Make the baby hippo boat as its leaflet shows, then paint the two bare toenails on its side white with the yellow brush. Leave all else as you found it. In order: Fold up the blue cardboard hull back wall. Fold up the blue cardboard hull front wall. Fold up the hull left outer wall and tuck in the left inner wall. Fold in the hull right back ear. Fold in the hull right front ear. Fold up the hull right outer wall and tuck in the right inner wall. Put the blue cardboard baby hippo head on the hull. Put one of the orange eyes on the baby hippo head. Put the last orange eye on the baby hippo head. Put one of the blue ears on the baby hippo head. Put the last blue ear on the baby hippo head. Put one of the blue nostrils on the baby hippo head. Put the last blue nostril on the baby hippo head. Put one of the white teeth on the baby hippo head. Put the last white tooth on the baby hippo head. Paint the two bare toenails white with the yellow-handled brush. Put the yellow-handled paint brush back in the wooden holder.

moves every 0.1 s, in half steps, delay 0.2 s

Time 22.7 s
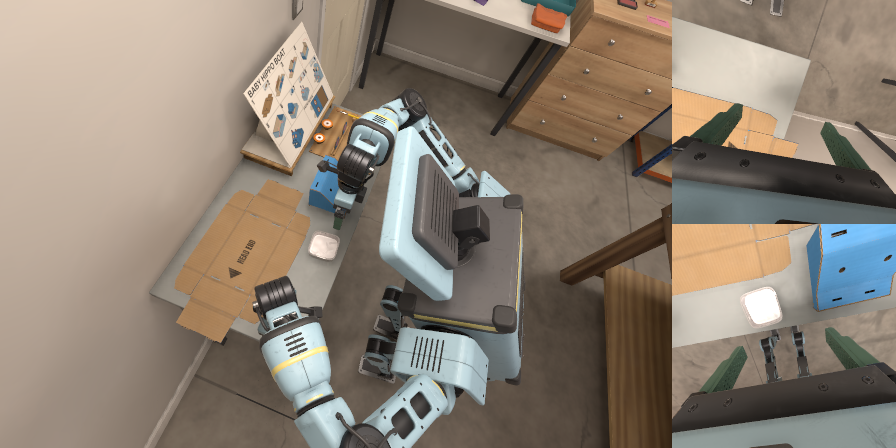C560 R528711380500600501533499594110e570670443 L488723300500600500468500405110e524662233

hold
B504501499
B515505498
B529509497
B543513495
B552516493
B556518493
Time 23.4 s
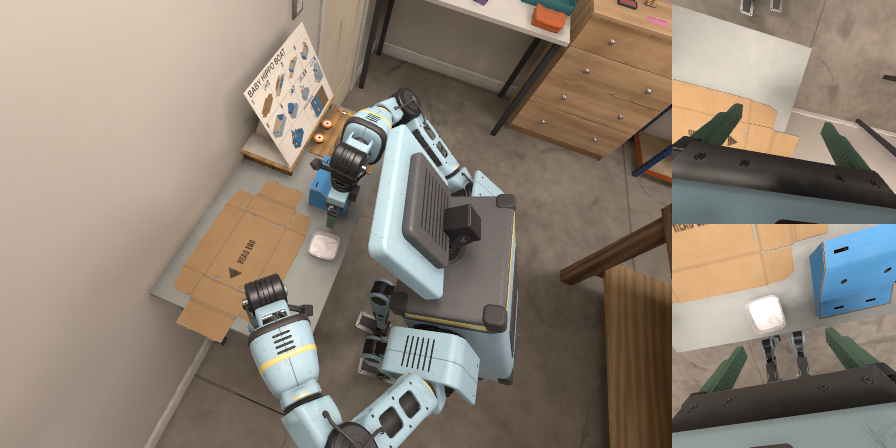C560 R521711380500600501534499594110e564670443 L479723302499600500467499406110e517662233

B555517493
B549516494
B540513495
B528509496
B514504498
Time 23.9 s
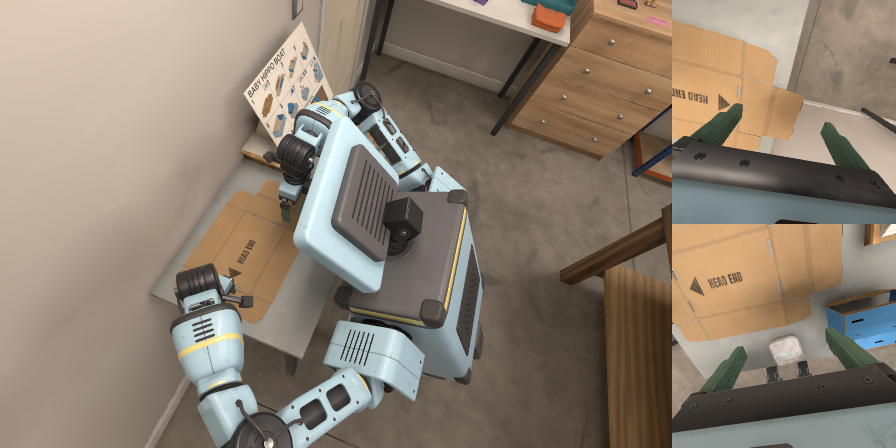C560 R491712384500600501536499593110e537670445 L448723306500600500465500406110e485662237

hold
hold
hold
hold
hold
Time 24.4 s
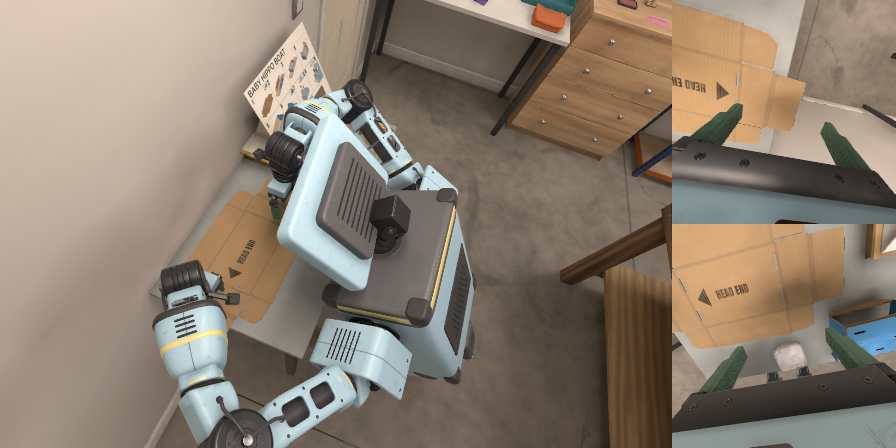C560 R487711385500600501537499593110e530670446 L443723307500600500464500407110e477662238

hold
hold
hold
L496500499500500502500
L489502499503500503500
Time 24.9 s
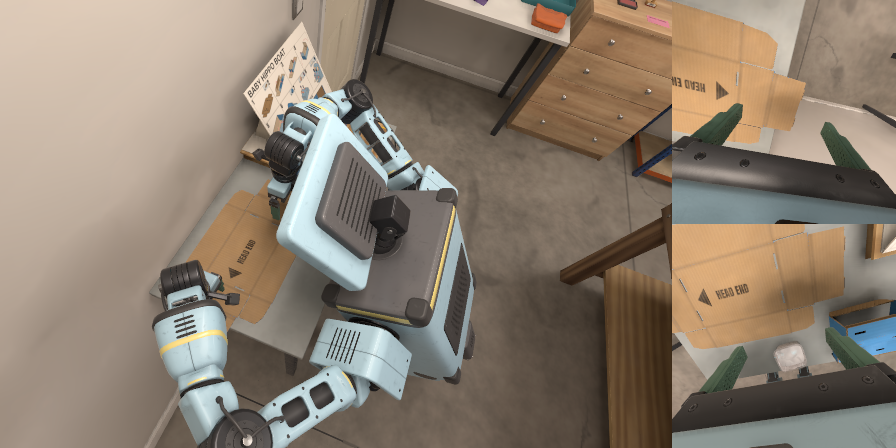C560 R486711385500600501537499593110e530670446 L443723307500600500464500407110e477662238

L481502499504502507500
L470502497507502513500e506498492
L462500495508502516500e511496487
L455498493511504520500e513498484
L446496491512506524500e512502481
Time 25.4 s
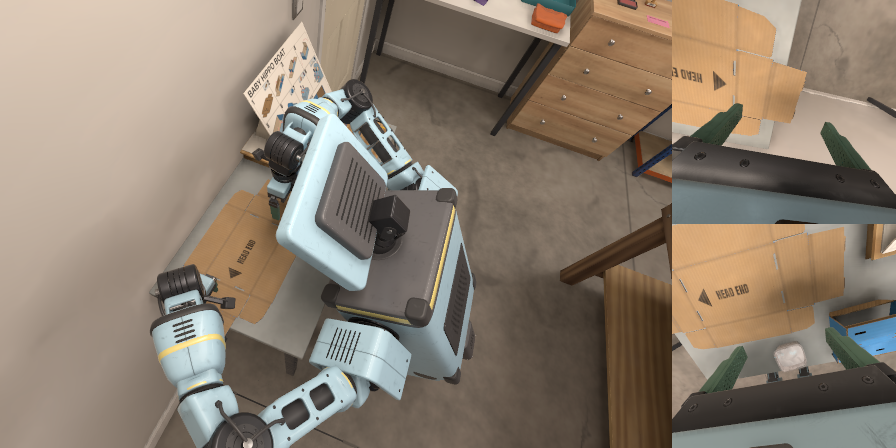C560 R486711385500600501537499593110e530670446 L437723307493600504463501407110e477663237

L437494489511506528500e513502478
L431490486512508532500e516502475
L427486481513510536500e520504472
L424480478512512540500e521506468
L423476474511516543500e521508468
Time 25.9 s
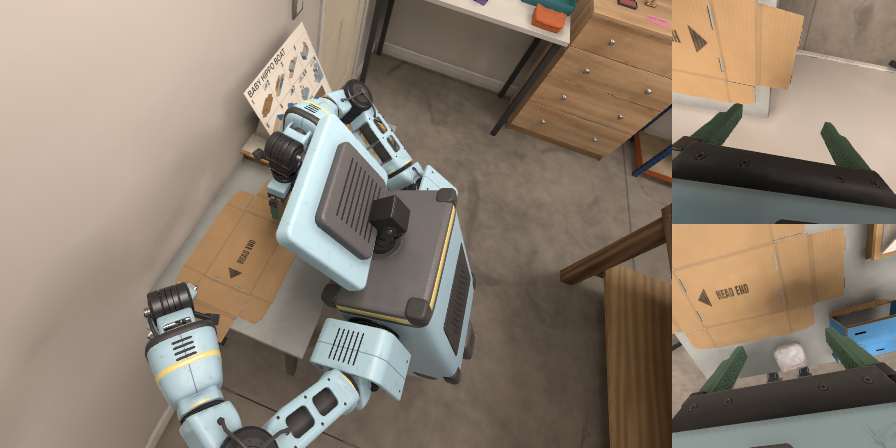C560 R486711385500600501537499593110e530670446 L421722304469594516457501410110e481663232

L425470471509518545500e523510467
L429466470508520548500e523512467
L435462471504522550500e524514465
L443460469503526553500e524518465
L451460471499528554500e524520465
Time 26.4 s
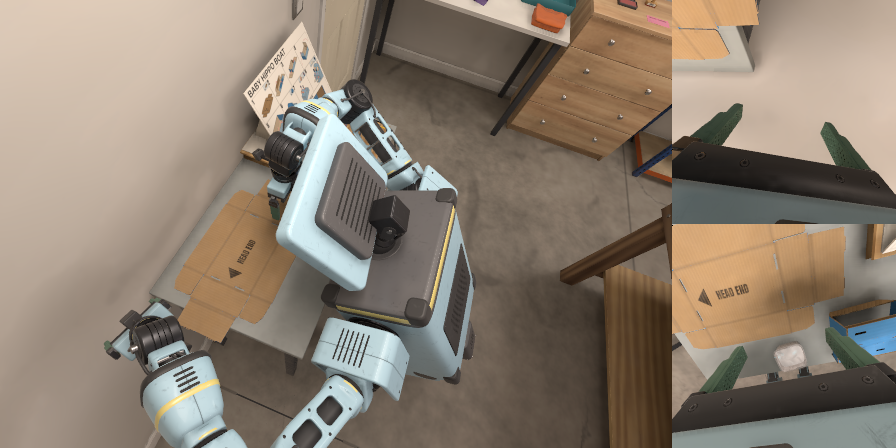C560 R486711385500600501537499593110e530670446 L400713295436569533443485419110e487666222

L465460474497530554500e524522465
L478462477495532553500e524524465
L491468482493534553500e523528467
L503474487491536554500
L516480490488538552500
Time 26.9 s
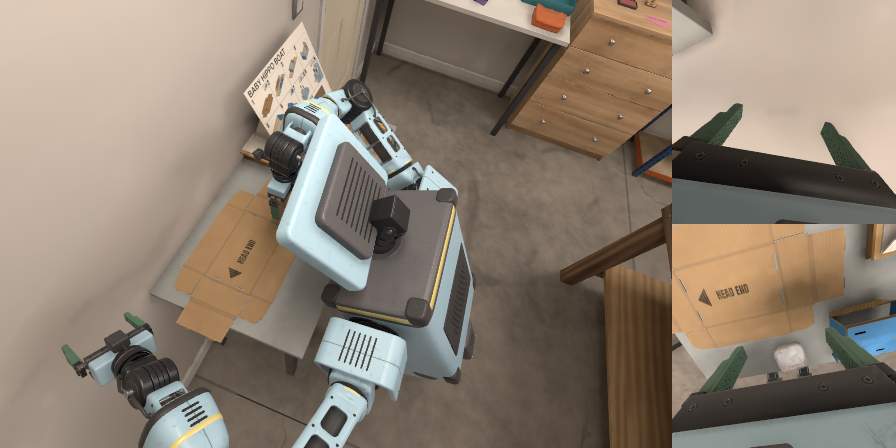C560 R486711385500600501537499593110e530670446 L391704289423538550437456436110e493670214

L528484489488538552500
L539494490486538553500e523544467
L543504491485538549500e517548471
L545516491484536541500e515542478
L548526494480534536500e512538483
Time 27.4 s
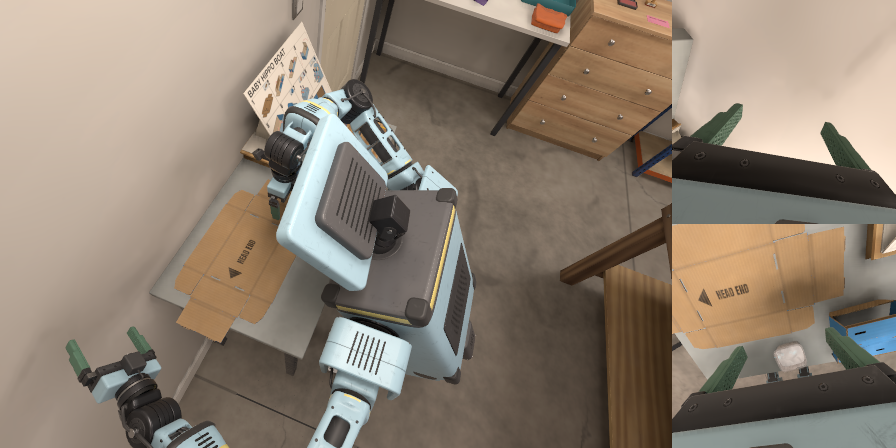C560 R486711385500600501537499593110e530670446 L398700286434510574450421465110e499679206

L549534498480534534500e511536485
L549542498481534530500e507536488
L551552498480532526500e504536491
L551556499479532522500e502532493
L551558499480532517500e502534493
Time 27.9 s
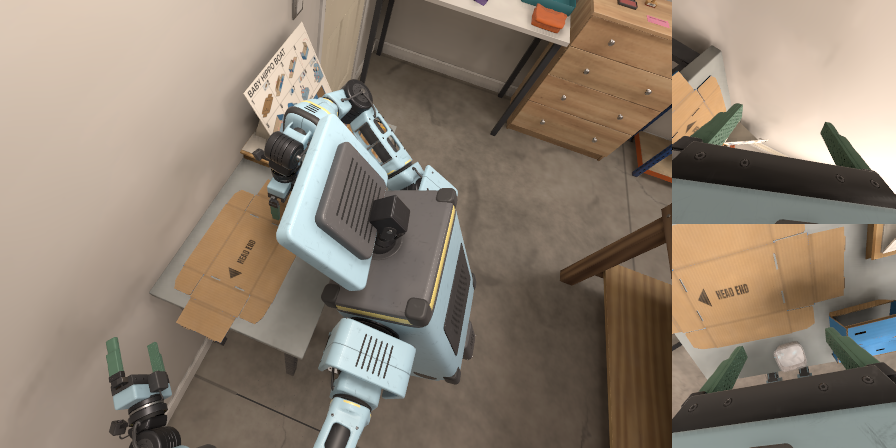C560 R486711385500600501537499593110e530670446 L411709285458507591471404494110e502690201

L549560500481532515500e497532497
L545560499481530513500e496526499
L543560498482526511500e498526499
L540554496484524510500e500524498
L534546496485522508500
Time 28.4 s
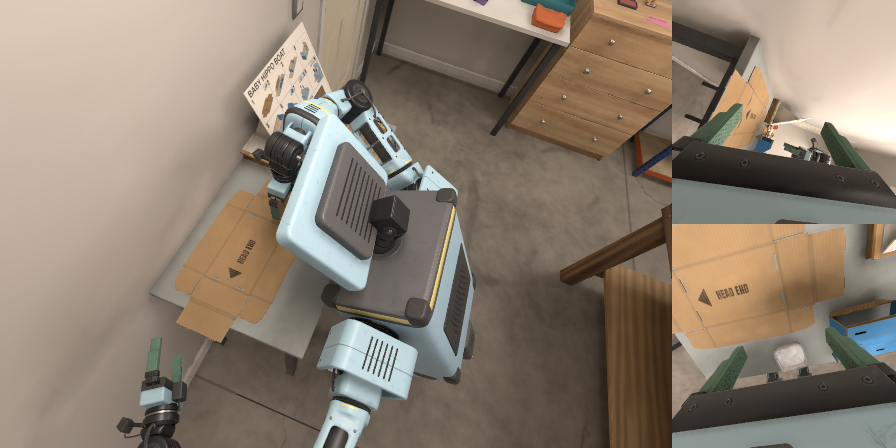C560 R486712385500600501537499593110e530670446 L425726285483520597488402518110e502698200

L530544495487520505500
L526536496489518505500
L520530497491514504500
L514522497492510502500
L510514498494506501500
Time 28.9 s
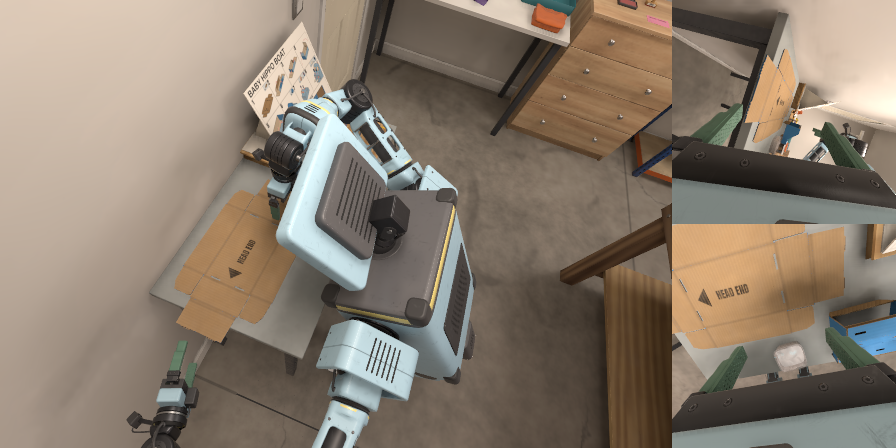C560 R486711385500600501537499593110e530670446 L433737283500531595499405531110e502703200

L504506499
L502502500
hold
hold
hold
Re494512501
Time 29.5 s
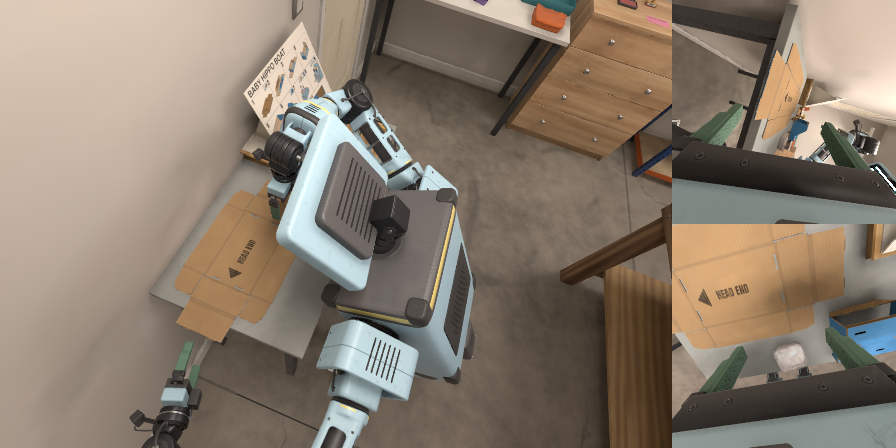C560 R486711385500600501537499593110e530670446 L435740283503534594501406534110e501704200

Re488524503
Re484530502
R493512481500500500490 L500500500500500500460
R479540441500498500500 L500500500500502500460
R466562407500496500500e440512435 L500500498500502500460
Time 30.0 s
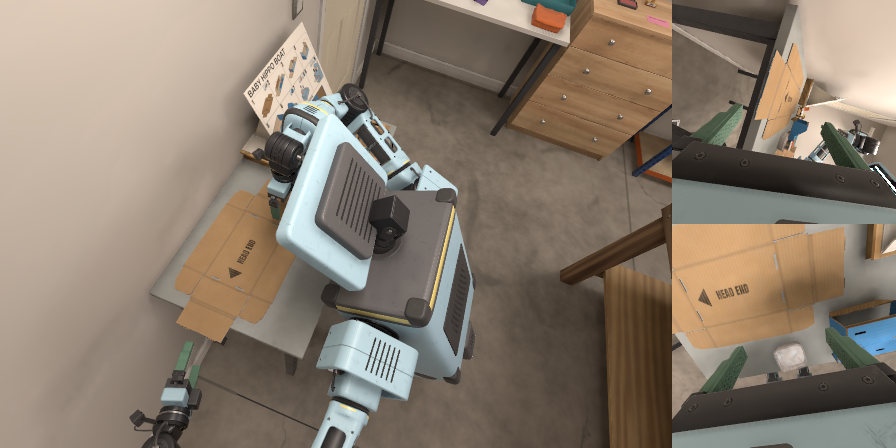C560 R486712385500600501537499593110e528674447 L435740283503534594501406534107e501704200

R462568396500494500500e438516425 L498500499500500500460
R462566398e441522420 L500500500500500500474
R464568400498496500500e444530415
R464568398498494500500e451528411
R462570398
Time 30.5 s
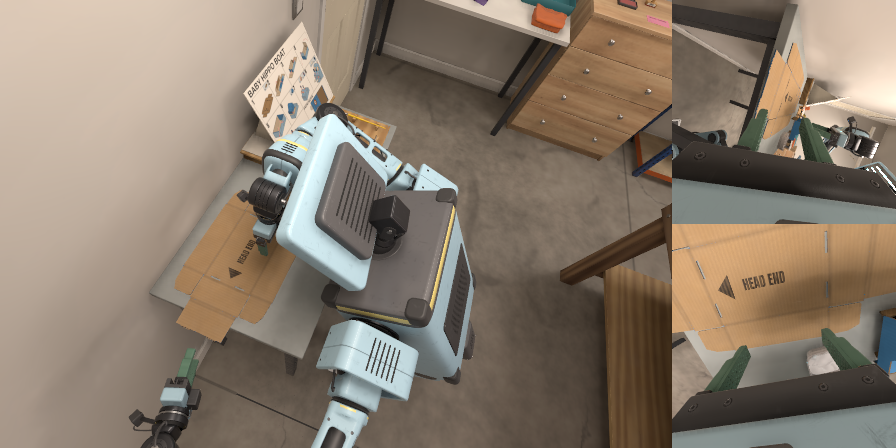C560 R476730357500600501533499595100e510680425 L435740283504534594502406534045e501705200

R462568396498496500500
R462568398498496500500e466552399
R469556419499496502500e477546417
R485528456
R495506489
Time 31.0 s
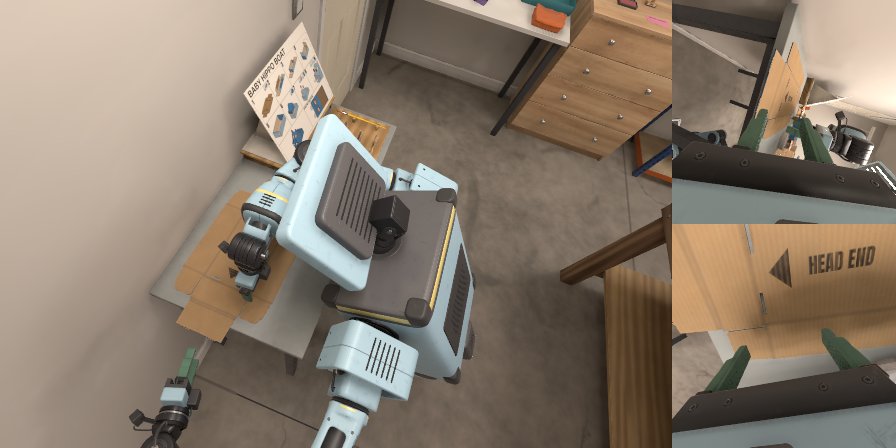C560 R467746333501600501529499596100e502689404 L435740283504534594502406534045e501705200

hold
hold
hold
L503530520516500498500
L508560539534500498500
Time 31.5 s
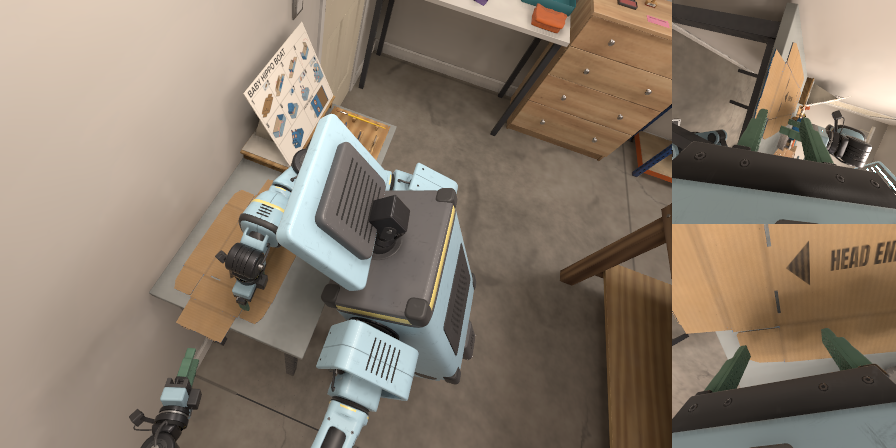C560 R466748330500600500528500596100e501692399 L435740283504534594502406534045e501705200

L510574547541500498500e485590516
L507568546539500498500e485596524
L506548548529500499500
L506530548516500500500
L503512547506500500500
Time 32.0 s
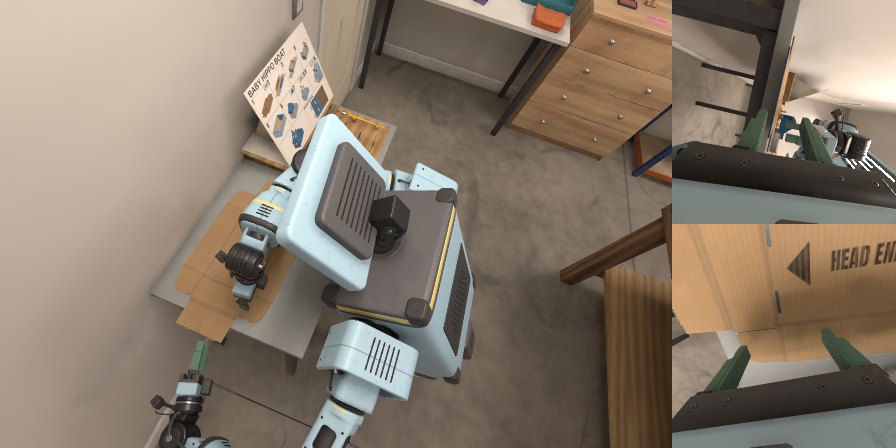C560 R466748330500600500528500596100e501692399 L437755293505505600500400505045e498723203

L502504543502500500460
L502500526500498500460
L500500508500498500464
hold
hold
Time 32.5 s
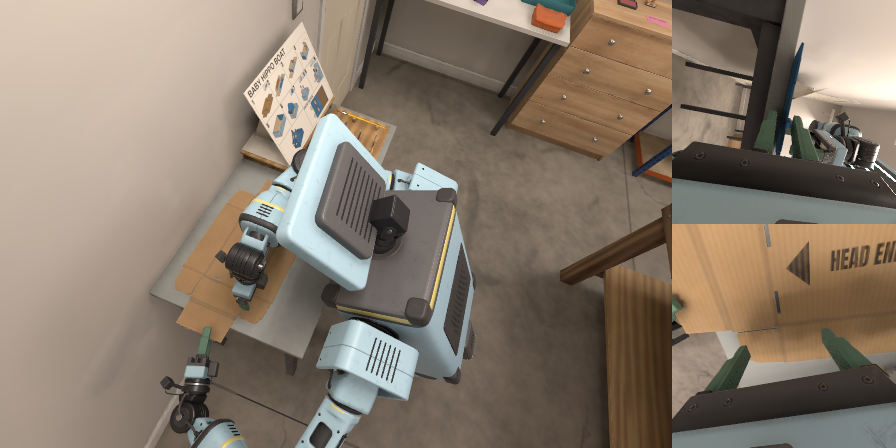C560 R466748330500600500528500596100e501692399 L438757303504500600500400500014e496733208

L500500500
L499500494
L492500467
L484500436500498500500
L484500419500496500500
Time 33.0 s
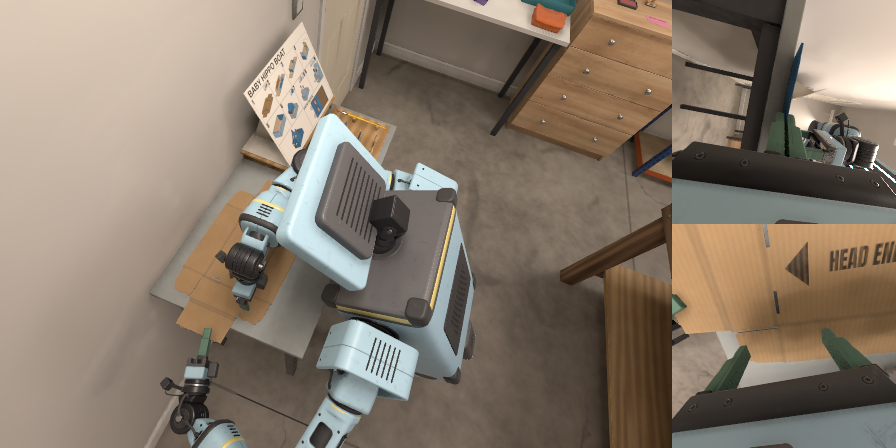C560 R466748330500600500528500596100e501692399 L437757302504500600500400500002e496733208

L488500419500496500500
L494500419500496500500
L500500419500496500500
L511502421500494500500
R500504500 L522502424
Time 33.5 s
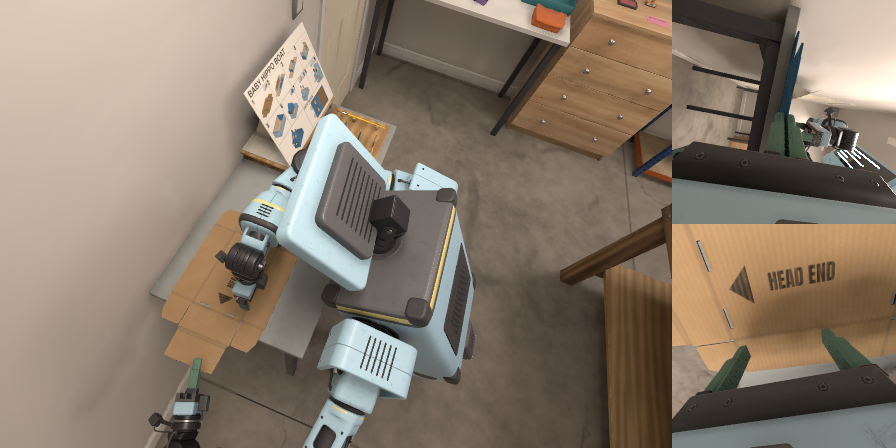C560 R466748330500600500528500596100e501692399 L434757281501500600500400500002e499725203

R502520501 L538500431500496500500
R505536503 L548500438500496500500
R505534503 L560502450500496500500
R500522502 L562502460500498500500e501430504
R500514500 L542500477500500500500e506464500
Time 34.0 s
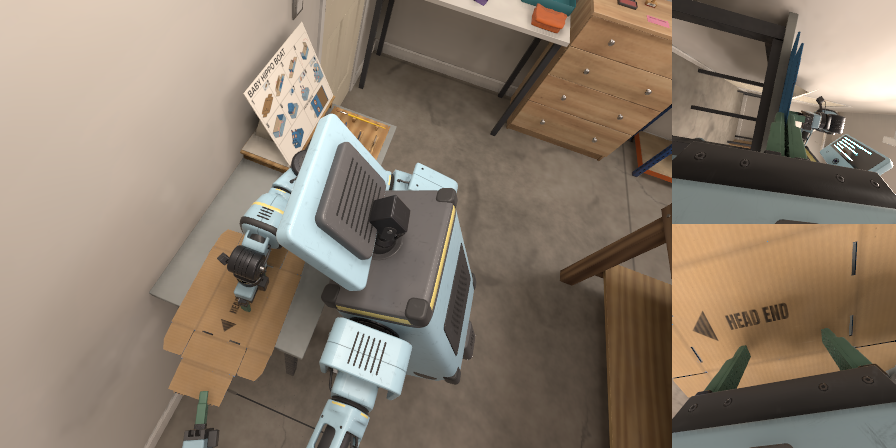C560 R467753330500600500528500596100e500694399 L443757262495500600500400500002e502706200

R500512500 Le504492499
R500512500 L502500500
R500512500 L500502500500500500528
R500512500
R500516500 L500500494
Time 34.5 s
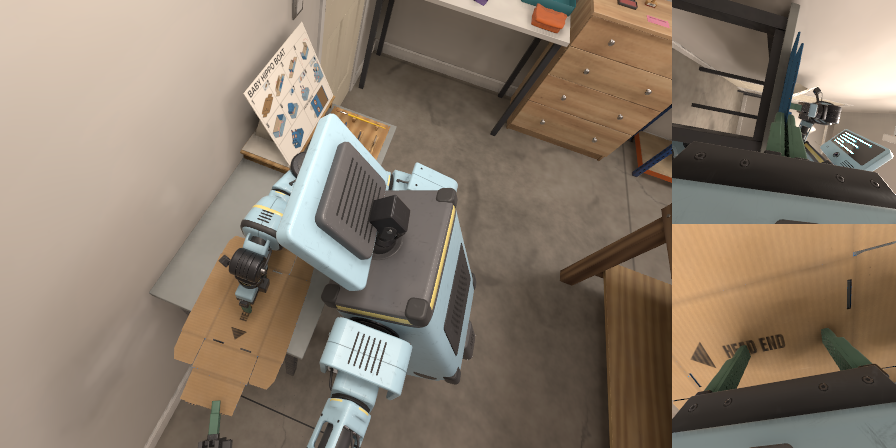C560 R467757330500600500528500596100e500696400 L450757258494500600500400500005e502697200

L500498461
L503492429498500500500
L501464446485500500500
L500436484471500499470
L496426509465502501500
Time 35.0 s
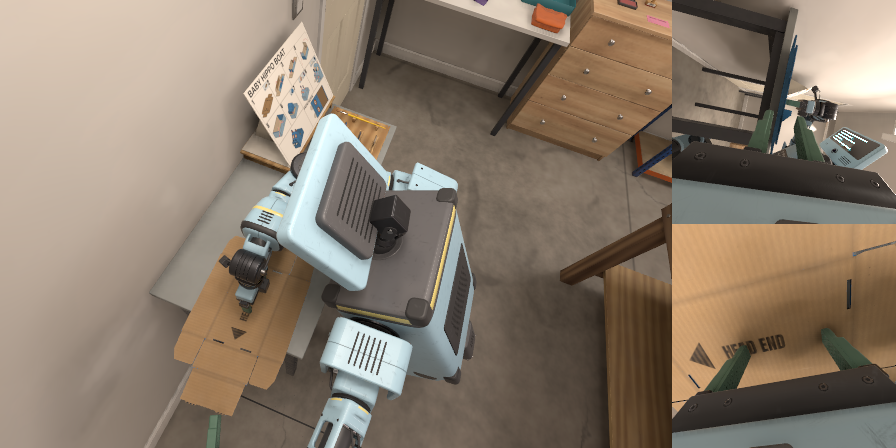C560 R467757330500600501528499596100e500696399 L451756248494502600500400502030e502695200

L490436519468506506500
L483456529479518524500
L477472539489528540500
L472486544495534545500e485518500
L470492545495534547500e477526500
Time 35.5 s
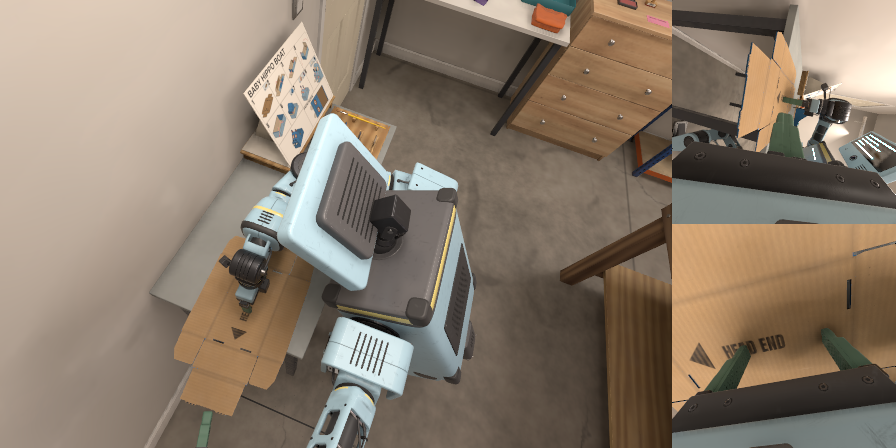C560 R467757330500600501528499596100e500696399 L449740252500527596514405527000e503671208

L470494545495534547500
L470494547495534547500
L469496547497534546500
L468496545497534546500e463520516
L468496543495532547500
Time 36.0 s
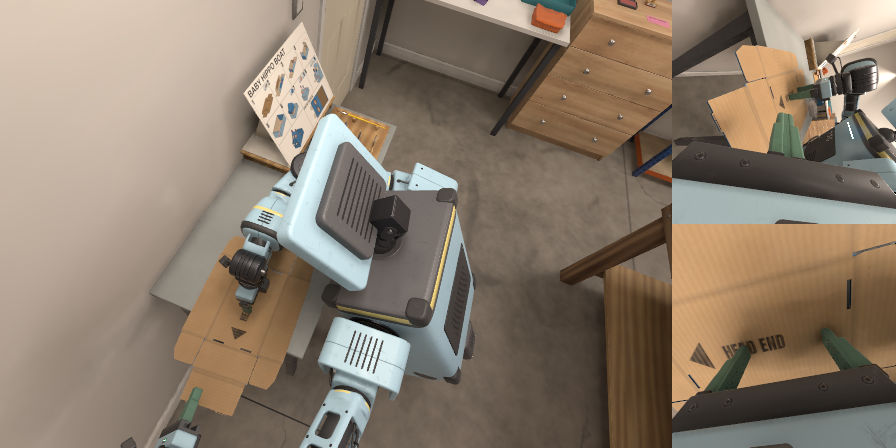C560 R467757330500600501528499596100e500696399 L441737265518535592560422518000e498678207

L466496546495532547500
L466496546496534549500
L466498546495534547500
L466498546495532547500
L466498544495532547500
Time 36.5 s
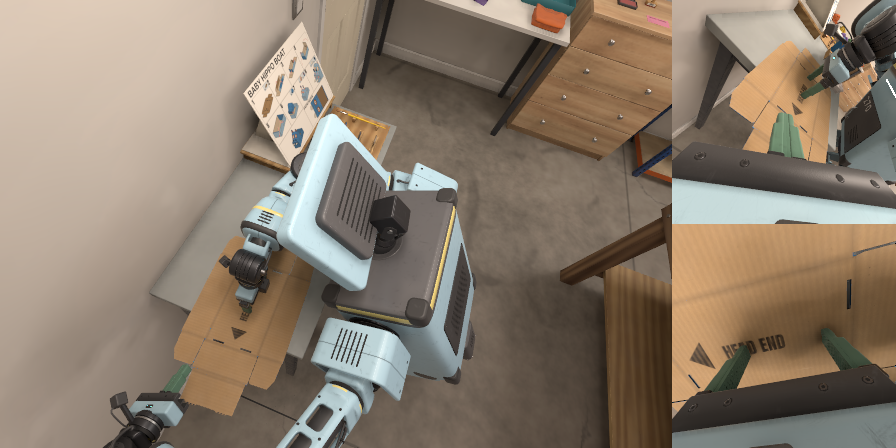C560 R467757330500600501528499596100e500696399 L432736277528549582590456495000e487680214

L464496544495534547500
L465496542497532544500
L478498526499520527500
L492500508
hold
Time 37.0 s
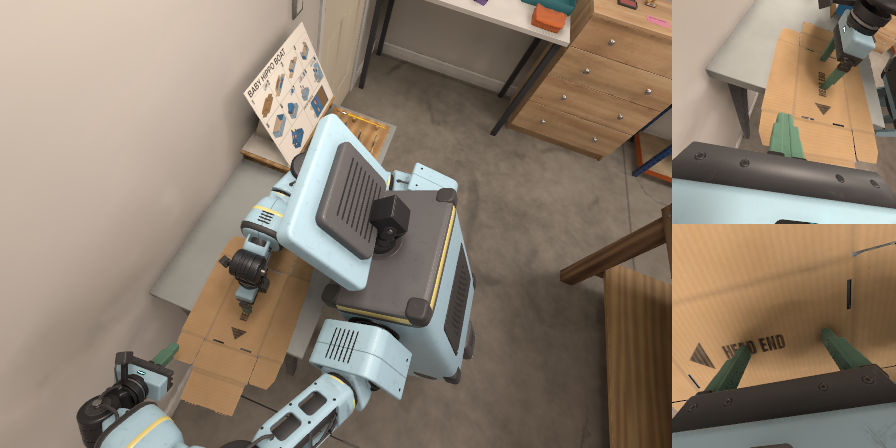C560 R467757330500600501528499596100e500696399 L424736288528564571594494467000e478675225

hold
R500520500 L483524521519500493500e475528517
R500522500 L465548542536500489500e443554545
R500524500 L457564550546500484500e430572567
L455562551548500484500e432586581
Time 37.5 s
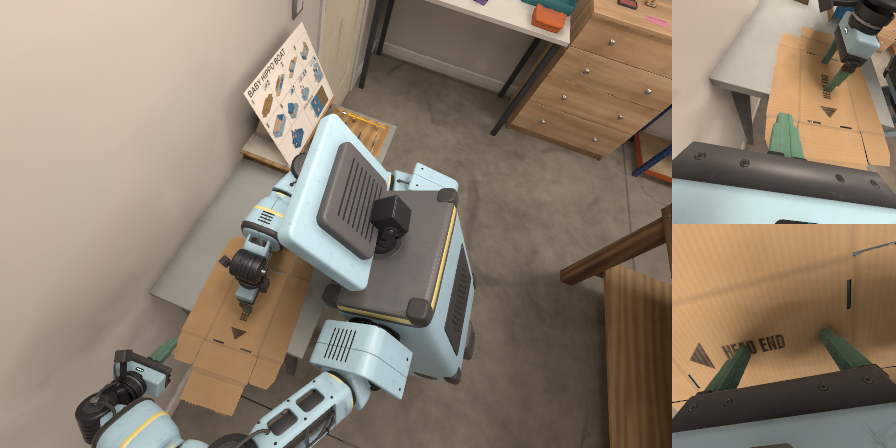C560 R467757330499600501528499596100e500696399 L421739292530557577594496466000e475677228

Re500516506 L462564545546500486500e442610574
L470566538542500487500e457622568
L484558525534500489500e475608556
L494546516525500494500
L500540508519500495500
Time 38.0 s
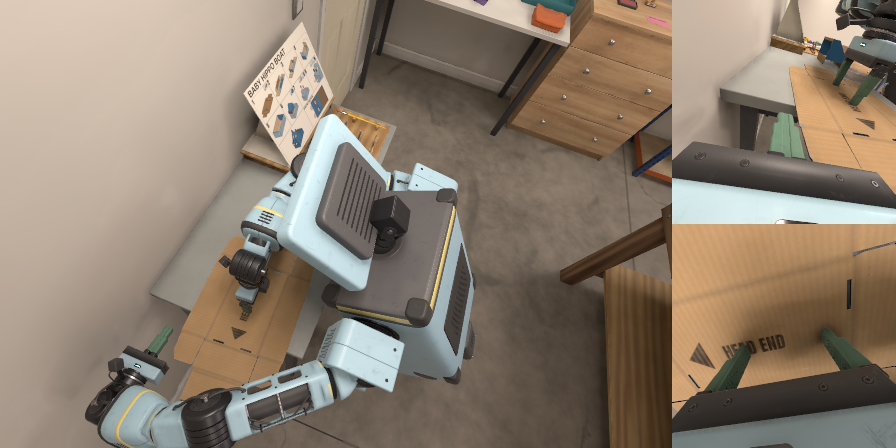C560 R467757330499600501528499596100e500697399 L412755303536518591593498464000e459703247

L501538504517500494500e502564532
L503536503515498494500e498552540
L520524499510500498500e499504513
L543506491504500499500e501450465
L556492486e509428436
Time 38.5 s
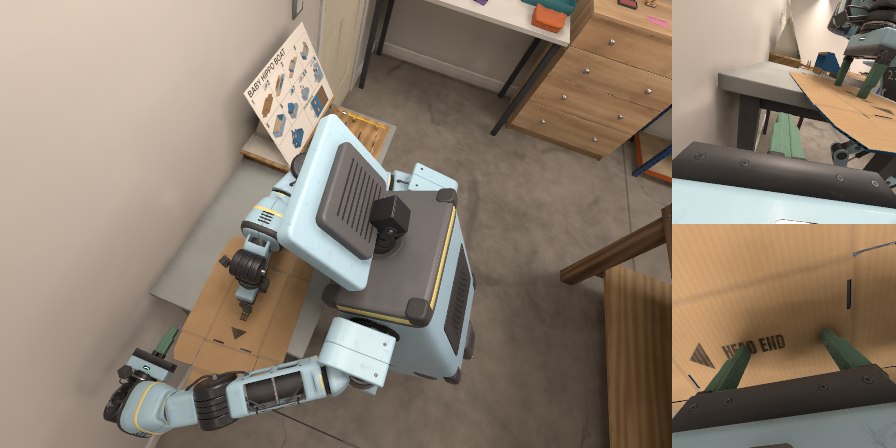C560 R467757330499600501528499596100e500696399 L413765305537501593593500463000e457722257

L541470492492500502500e514420439
L518444498481502505500e514402457
L511432501469502510500
L516436500462500512500e532378463
L528436497458500513500e545384456
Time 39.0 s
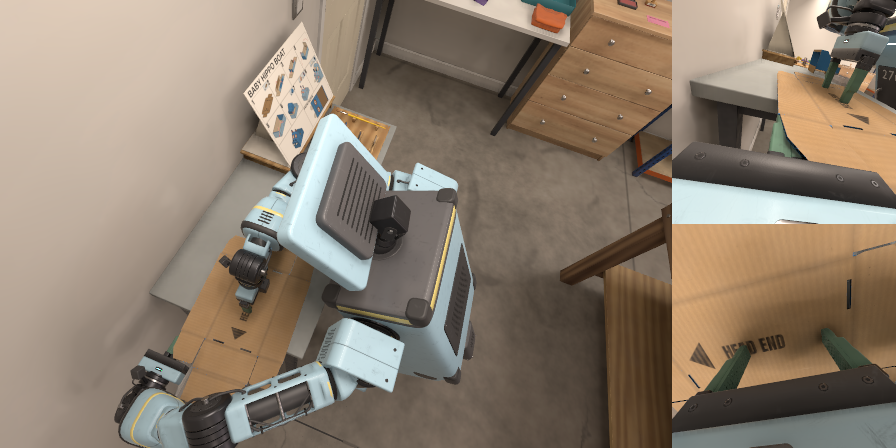C560 R467757330500600501528499596100e500697399 L423756303536514592593499464000e460697244

R500524498 L542442496458500513500
L556456492458500513500
L565470490458500513500e565404473
L571492486453500512500e568420475
L566508485454498514500e560434485
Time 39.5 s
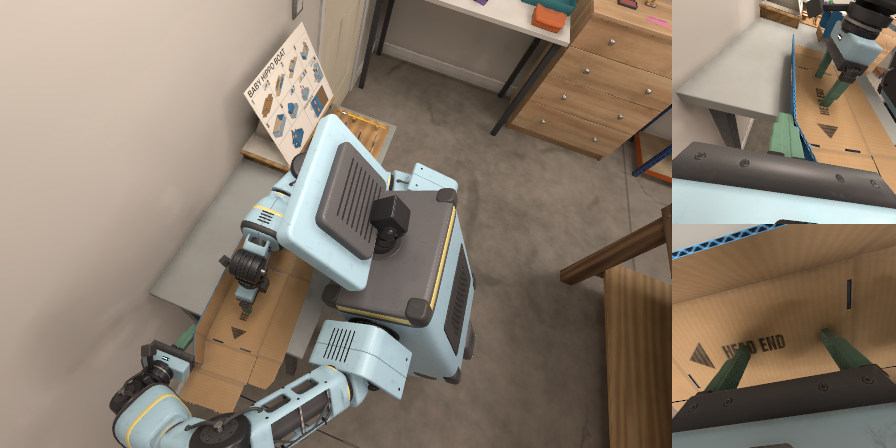C560 R467757331500600501529499596100e500696399 L433744301531549582594497466000e472673236

L507506496470496512500e527474491
L438498509490492509500e483514506
L399508517499494504500
L397518518500498502500e441550535
L430524474e466550502
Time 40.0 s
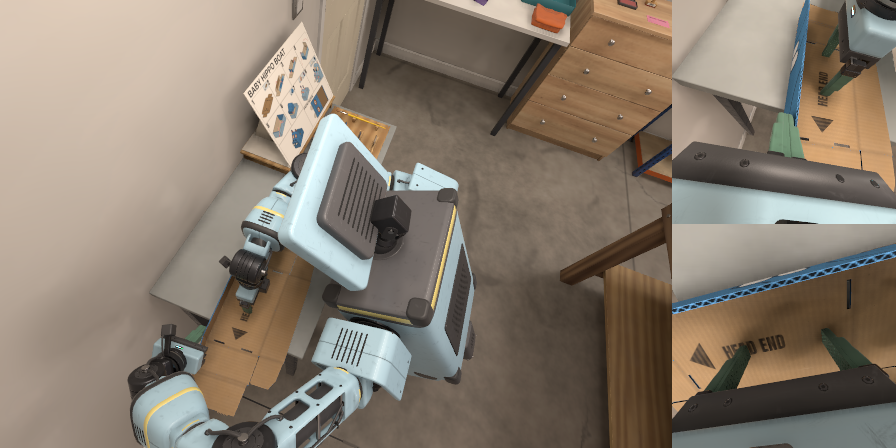C560 R467757330500600501528499596100e500696399 L431744301520571568596500471000e478663234

L470526423
L511518413
L542508436
L564498467
L576494489e554476460
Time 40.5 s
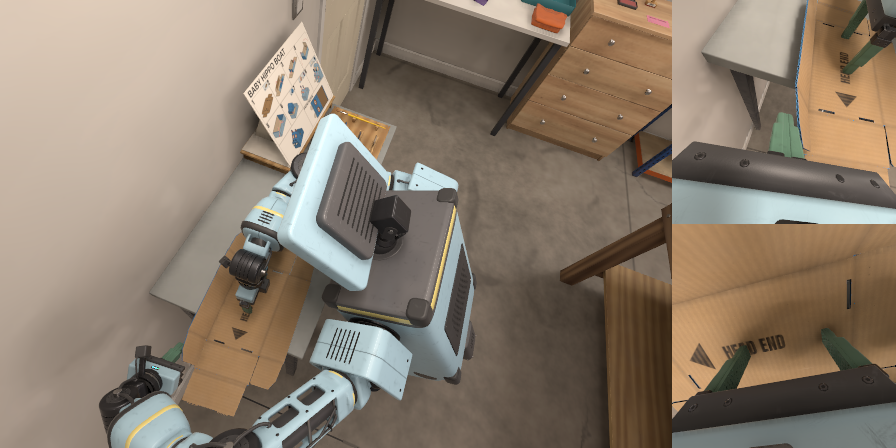C560 R467757330500600501528499596100e500696399 L425748288520571568596500472000e476671230

L574494516e544470479
L567496543
L549506562
L529508567
L507478527
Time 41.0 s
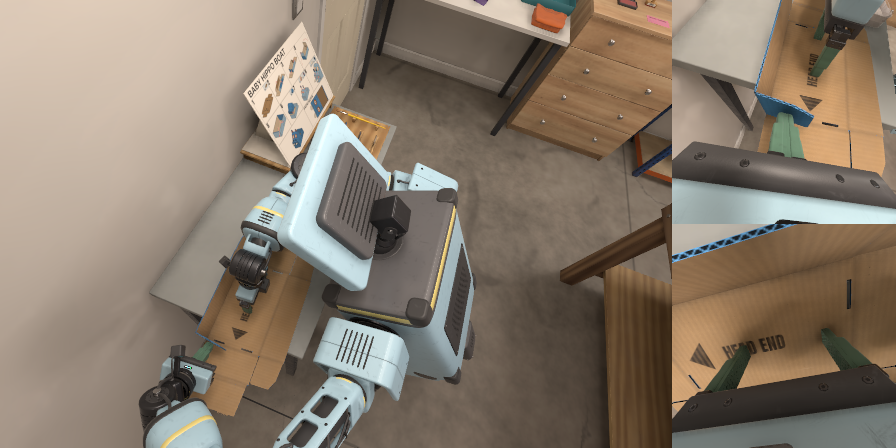C560 R467757330500600501528499596100e500697399 L444746291519571568596501472000e488666221

L492440475e532472494
L495430448
L511442446502500500500
L539468449504498499500
L566494450506496500500e577498454
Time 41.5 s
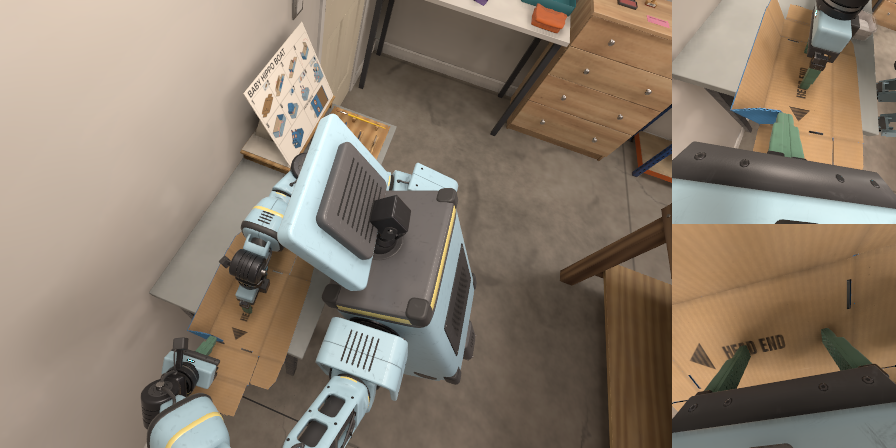C560 R467757330500600501528499596100e500697399 L446736290519571568596501472000e493660221

L583508452508498500500e586496458
L587512453508498500500e589492467
L588514455506496500500e591488477
L584514456506496500500e589486486
L555508472504498501500
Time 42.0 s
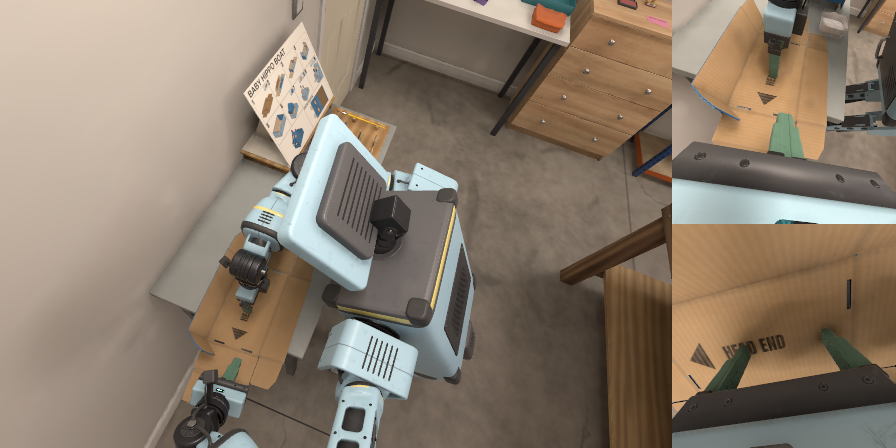C560 R467757330500600501528499596100e500697399 L466734278516566573597503475000e514659210

L520504489
hold
L496502499500502498500
hold
hold
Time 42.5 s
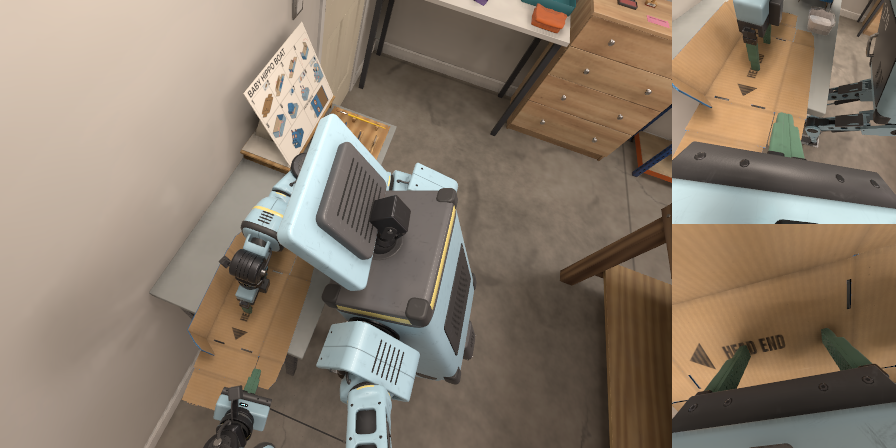C560 R467757330500600501528499596100e500697399 L476735273515565575597505477000e527657208

hold
hold
hold
L496504499
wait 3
L531524507519498495500
L564548515538498488500
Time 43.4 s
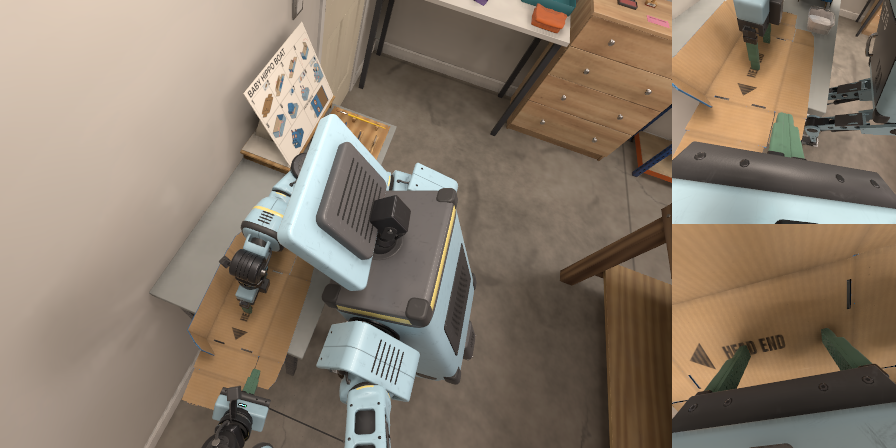C560 R467757330500600501528499596100e500697399 L475736273515565575597504477000e526657208

L577558518546498486500
L574558516544498487500
L566560516544498487500
L553568515544498487500
L531580515544500487500
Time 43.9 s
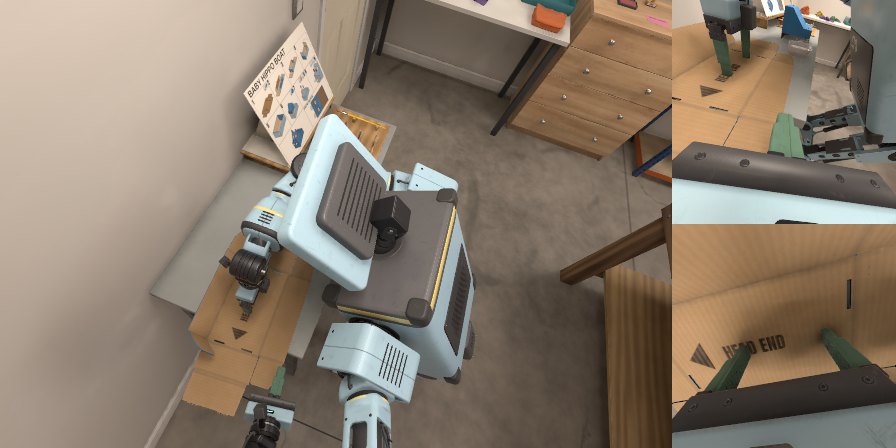C560 R467757330500600501528499596100e500697399 L494750277518529594598502481000e526676198

L506584517540500488500
L465552523523500494500
L433510527
L447468519490500502500
L477442508481500505500
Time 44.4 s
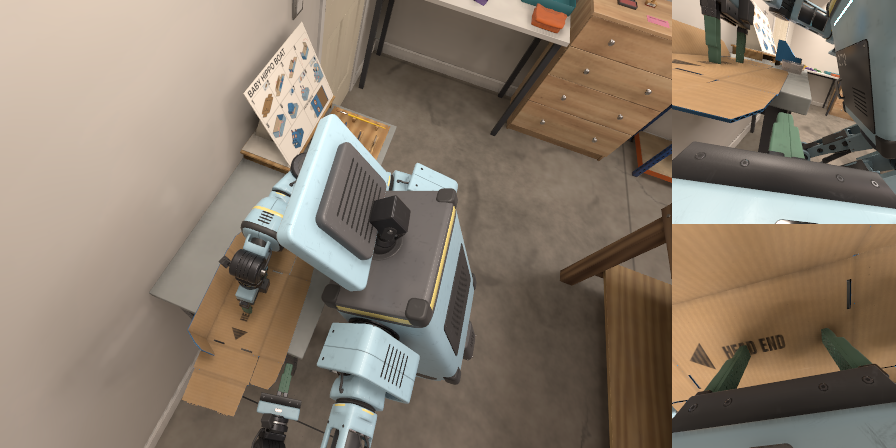C560 R467757330500600501528499596100e500697399 L494765282519500598598500481000e512700196

L489434505469500508500
L484436508459500510500
L470438514458502513500
L461444518460502512500
L448458523459502510500
